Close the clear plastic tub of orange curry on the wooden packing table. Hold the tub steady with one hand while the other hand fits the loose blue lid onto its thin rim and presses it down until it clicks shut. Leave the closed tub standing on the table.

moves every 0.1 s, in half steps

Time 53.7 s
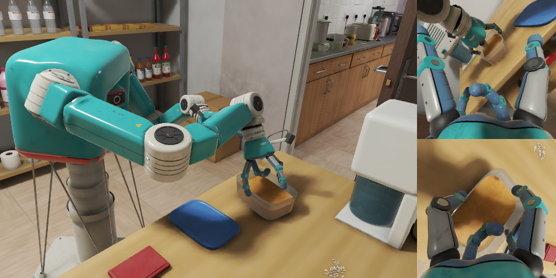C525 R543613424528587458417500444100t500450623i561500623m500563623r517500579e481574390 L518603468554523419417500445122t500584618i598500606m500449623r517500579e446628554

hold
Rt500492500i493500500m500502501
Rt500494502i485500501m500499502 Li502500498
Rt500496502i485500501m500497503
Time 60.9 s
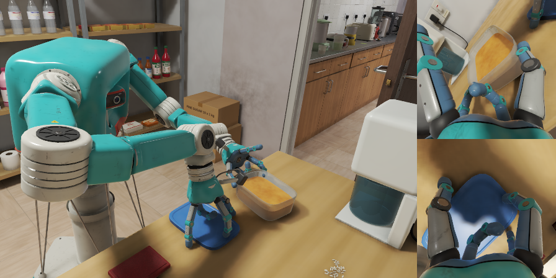C525 R507623392521596480432500427126t500423621i543500623m500571623r517500579e445559352 L538616438553522418416500446091t500571624i599500606m500467624r517500579e465608538

Rt500500501
Rt500505502m500500501
Rt500508503
R498496500
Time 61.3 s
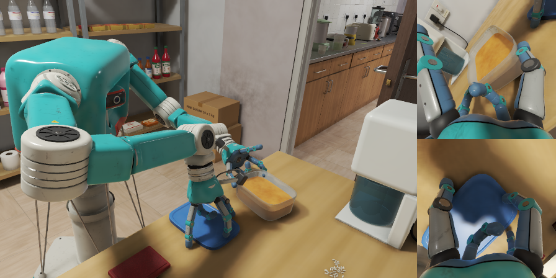C525 R507623392521596480432500427126t500426623i543500623m500572624r517500579e445559352 L538616438553522418416500446091t500571624i599500606m500467624r517500579e465608538

Rm500499500
R500496500t500499500
R500496500t500499500m500500499
Rm500500499
Rt500501500
Rt500503500i497500500m500497500
Rt500510500i493500500m500495500
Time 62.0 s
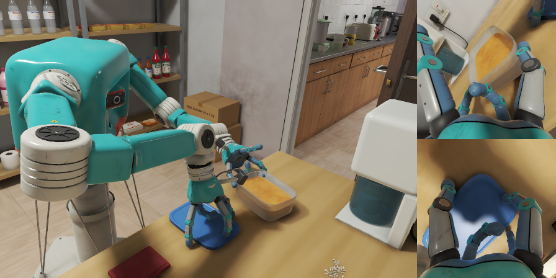C525 R507623392521596480432500427126t500427623i543500623m500570623r517500579e445559352 L538616438553522418416500446091t500571624i599500606m500467624r517500579e465608538

Rt500511500m500495500
Rt500512500m500494500
Ri498500500m500494500
Rm500493500
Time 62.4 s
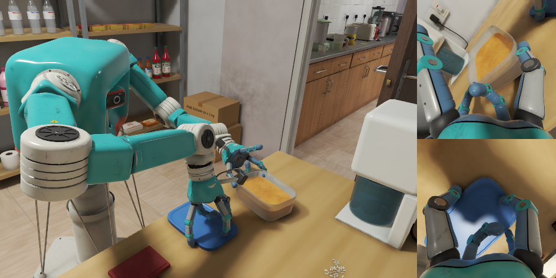C525 R507623392521596480432500427111t500440623i537500623m500564623r517500579e445559352 L538616438553522418416500446091t500571624i599500606m500467624r517500579e465608538

Rt500504500m500491500
Rt500503501m500489501
Rm500486501
Rt500503502m500482502
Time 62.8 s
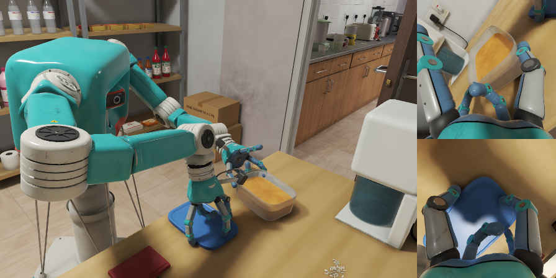C525 R507623392521596480432500427110t500438623i537500623m500562622r517500579e445559352 L538616438553522418416500446091t500571624i599500606m500467624r517500579e465608538

Rt500505502m500481501
Rt500508502m500482501
hold
hold
R502480500
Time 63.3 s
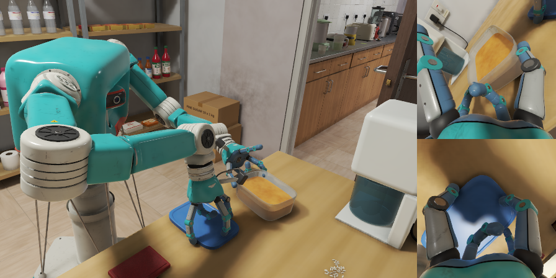C525 R507623392521596480432500427110t500435623i537500623m500558623r517500579e445559352 L538616438553522418416500445091t500571624i599500606m500467624r517500579e465608538

R506456503500502498500
R521438507500504498500
R538434514500508500500
R558434521500510500500
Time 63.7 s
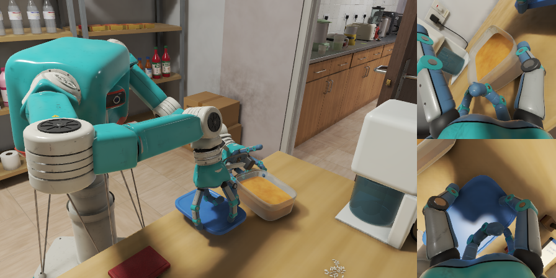C525 R510614393521596480430500429110t500435623i537500623m500558623r517500579e449556354 L538616438553522418416500445091t500571624i599500606m500467624r517500579e465608538

R571434525500512500500
R581452528500512500500
R588476531500512500500
R582498534498510498500
